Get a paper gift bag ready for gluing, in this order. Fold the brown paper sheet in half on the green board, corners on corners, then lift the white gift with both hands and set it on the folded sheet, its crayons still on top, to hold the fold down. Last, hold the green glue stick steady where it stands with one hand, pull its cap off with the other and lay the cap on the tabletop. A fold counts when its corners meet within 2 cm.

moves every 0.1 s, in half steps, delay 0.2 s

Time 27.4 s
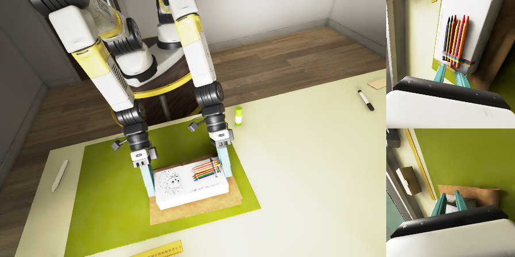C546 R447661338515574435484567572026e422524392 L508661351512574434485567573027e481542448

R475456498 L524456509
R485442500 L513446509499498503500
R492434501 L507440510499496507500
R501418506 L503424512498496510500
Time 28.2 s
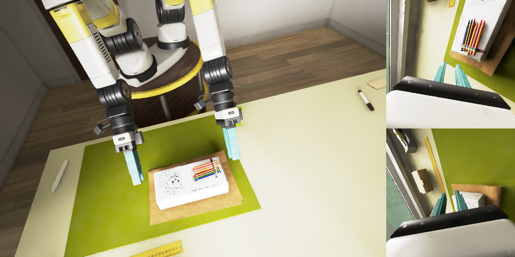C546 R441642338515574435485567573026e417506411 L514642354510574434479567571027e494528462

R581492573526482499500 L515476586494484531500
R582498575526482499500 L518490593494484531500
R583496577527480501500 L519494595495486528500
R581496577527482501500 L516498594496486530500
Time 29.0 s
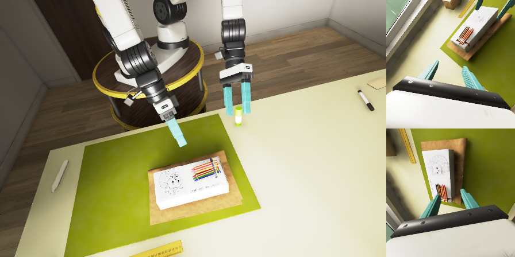C546 R476632369526593473462536585060e430496429 L522627389496570429438554556070e521515498

R581494577526482499500 L518504593494482536500
R581494577526480499500 L517508591494480540500
R578494576526480499500 L515512587493478543500
R578496576526482499500 L516516578491478544500
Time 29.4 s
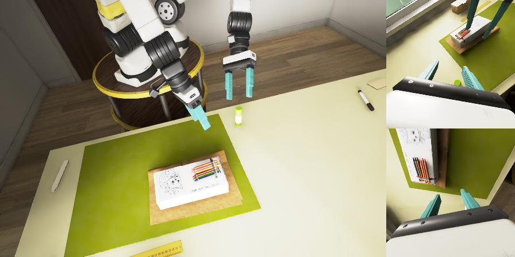C546 R494631386528596495451519585060e437497430 L526627410490565425419539545070e536521524

R577500573524484500500 L511522568490478542500
R567504562515488500500 L509536553492482536500
R556508551508494499500 L506550537494486527500
R550510543 L501566517498492514500
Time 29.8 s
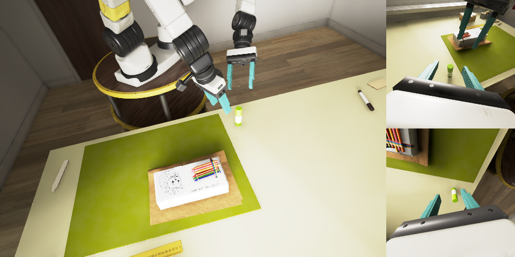C546 R511631403527595518439502579060e446500427 L529631427484556419405512527070e548541553

R546514538 L498574501500498504500
R538512531 L497564493
R529510524e523512496 L496550491
R515504513 L496526495e509524487
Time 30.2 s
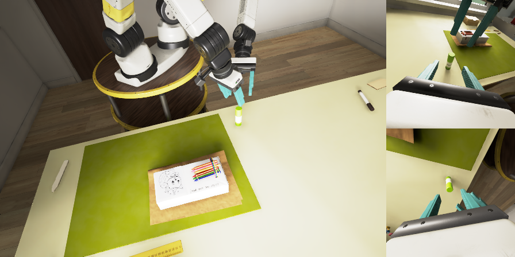C546 R523633413526594522437500578060e454503427 L530645432482551416402500521070e554559560

hold
L498498501
hold
R498500501
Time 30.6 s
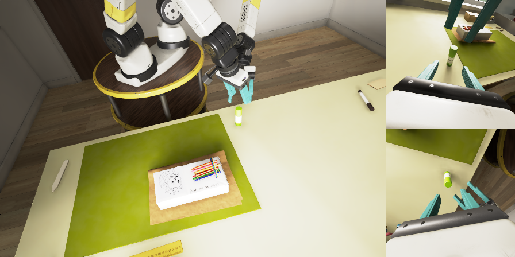C546 R528635417526594522437500578060e457504427 L530652431482551416402500521070e555565557

hold
R497500499
hold
hold
hold
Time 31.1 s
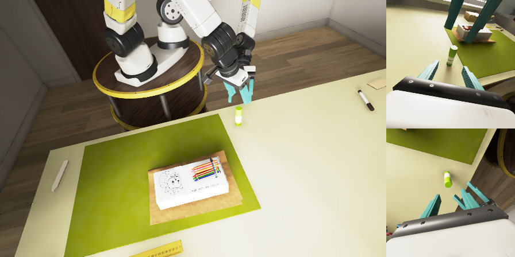C546 R528635417527594522437500578060e457504427 L530652430482551416402500521070e555564557

R497504497 L491512475
R496510495 L485526447500500500490
R498518495 L482536436
R497522499500500500490 L485536439500500500476
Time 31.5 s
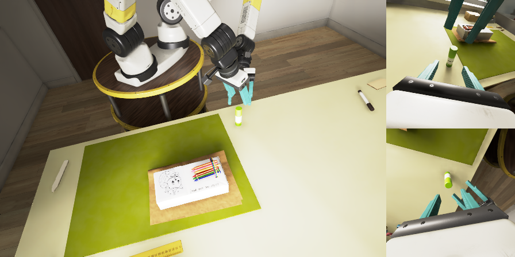C546 R527636416526594522437500578060e457505427 L529654427482551416402500521070e556565554

R498528501 L487532447
R499532503500500500485 L487526457500498500485
R499532503 L491518471
R498532501500500500480 L494508483501500497494
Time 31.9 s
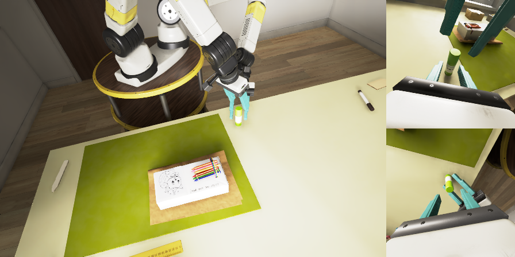C546 R527642416526594522437500578060e459507424 L526661414482551416402500521038e559570537

R498528501 L497502493
R498524501499500498496 L499500498500500500468
R498518501
R498514501
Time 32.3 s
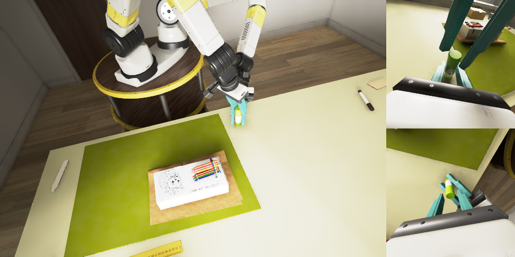C546 R527649416526594522437499578036e463511420 L525663410482552416402500521024e559570530

hold
hold
R498498501500500500496
hold
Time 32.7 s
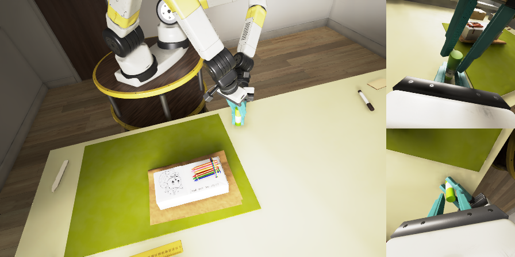C546 R527651416527594522437500578036e464513418 L526663410482551416402500521023e559571530

hold
R498498501500500500468
hold
hold
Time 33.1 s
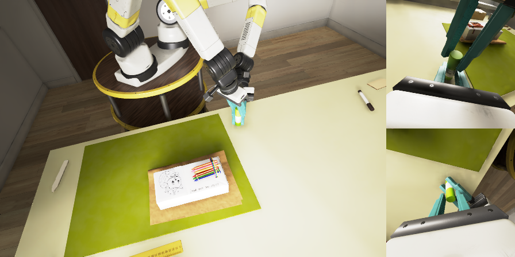C546 R527651416527594522437500578028e464513418 L526663410482551416402500521023e559571530

hold
hold
hold
R499496498
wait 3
R498494501 L496504502
R498492501 L496508502
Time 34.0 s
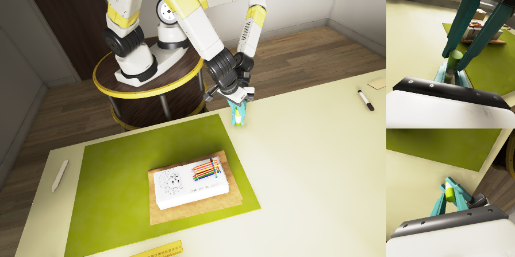C546 R527651416526594522437500578028e464513418 L526663410482552416402500521023e559571530

R500488500 L499510503
R500484500 L499514503
R500484500 L499516503
R500484500
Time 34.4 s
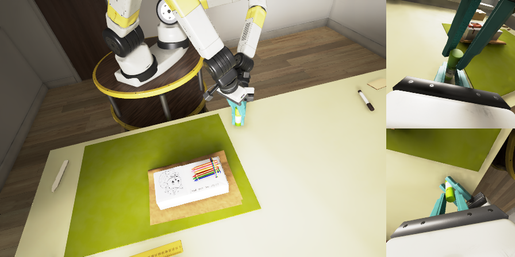C546 R527650416526594522437500578028e463513419 L526663410482551416402500521023e559572530

R500482500
R498482501
R496480502
R496478502 L499514503
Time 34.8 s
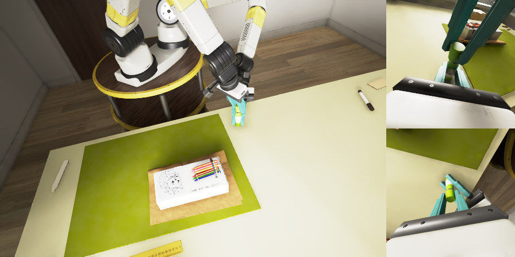C546 R527647416527594522437500578028e462511421 L526664410482551416402500521023e559572531

R498476501 L499510503
R498476501 L499506503
R498476501 L499504503
R498476501 L499502503
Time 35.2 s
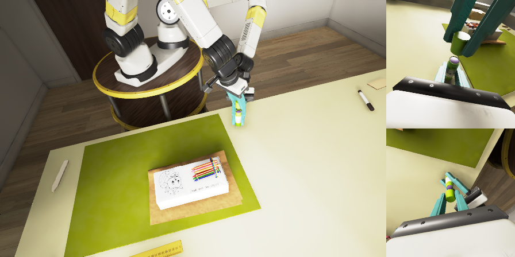C546 R527642416527594522437500578028e460508423 L526663410482551416402500521023e559572531

R499484503
hold
hold
hold
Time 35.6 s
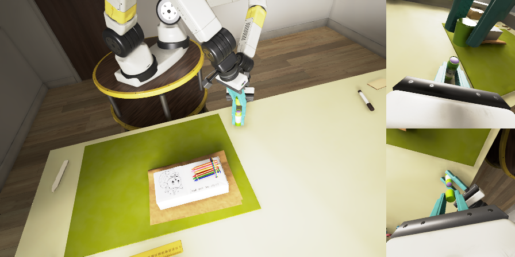C546 R527638416527594522437500578028e458506426 L526663410482551416402500521023e559571530

hold
R503500481500508500500 L498502501500500500536
R506500460500518500500
R509502443500526500500
R512506433497532499500 L498500501
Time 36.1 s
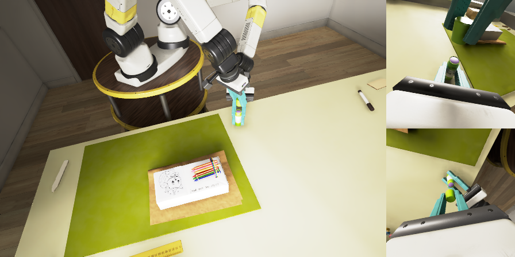C546 R528638413527594521440500580028e458506425 L526663410482551416402500521023e559571530

R512512435497534499500
R510522445500532500500
R507542457500522500500
R502564471 L500496504
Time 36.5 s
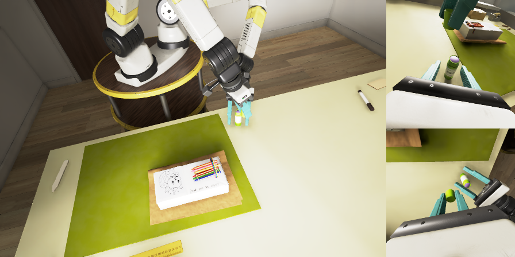C546 R531641399531594513461500592028e461509423 L526664410482551416402500521059e559572530

R502574484 L504484523
R499576498 L507470545
R499564503 L513454567
R498550501 L514440575
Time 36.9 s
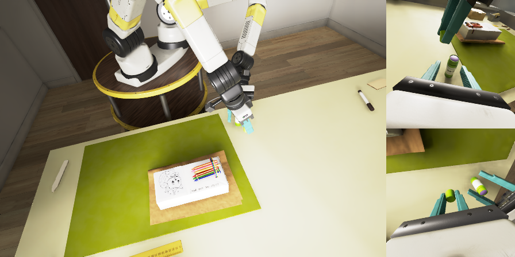C546 R532655393532594512467499594028e466518415 L526662413482551416402500521059e559570533

R498532501 L512428571
R498518501 L510422561
R498510501 L509430549
R498508501500500500522 L508446536
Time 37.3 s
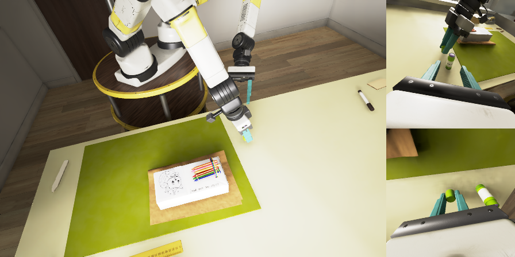C546 R532665393532594511467500594028e469526409 L529648429483551416402500520059e556561552

L502470519
hold
hold
hold
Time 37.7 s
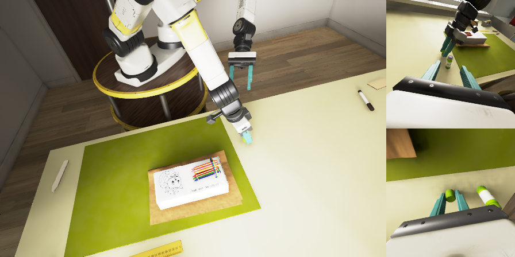C546 R532667393532594511467500594040e470527408 L531638435482552416402500521059e550555566

hold
hold
hold
R496480502
R496460500 L498498501
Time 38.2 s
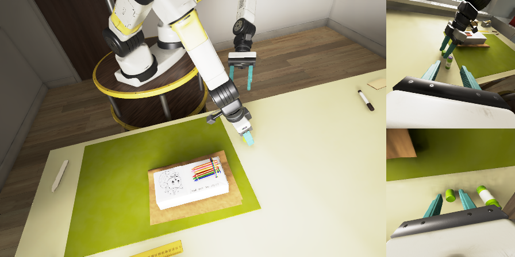C546 R532667393532594511467500594050e470527408 L531638435482551416402500521059e551556566

R496442500e482464523
R493428499
R488416497
R483408497
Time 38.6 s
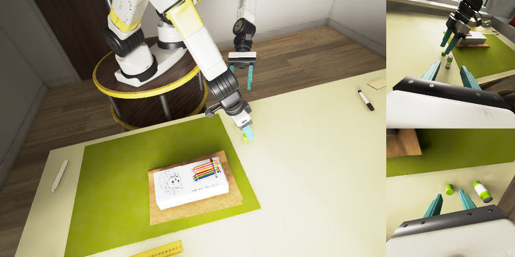C546 R531657393532594511467500595050e467522411 L531638435482551416402500521059e551556566

R480404496
R480404494
R481418493
R485438496
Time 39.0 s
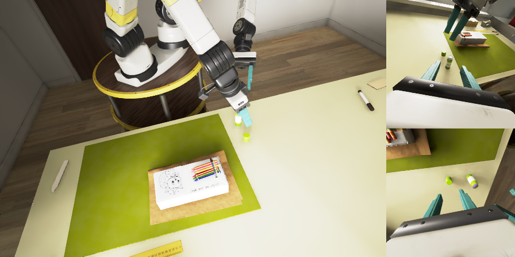C546 R528637392532594511467500594050e459509421 L531638435482551416402500521059e551556566

R490466498
hold
hold
R498500501
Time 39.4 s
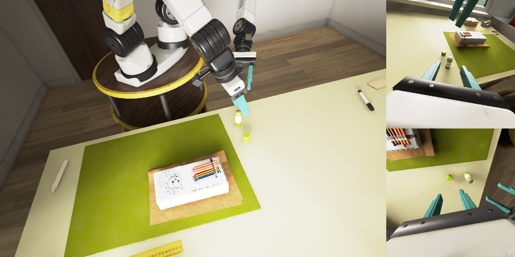C546 R525626391532594511467500595050e453503427 L531638435482551416402500521059e551556566

hold
hold
hold
hold
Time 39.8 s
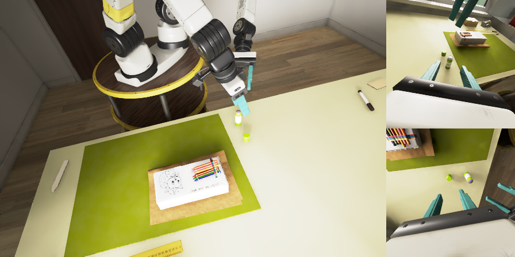C546 R525626391532594511467500594050e453503427 L531638435482551416402500521059e551556566

hold
hold
hold
hold
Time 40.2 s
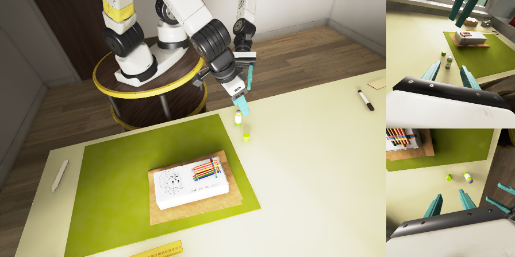C546 R525626391532594511467500594050e453503427 L531638435482551416402500521059e551556566

done
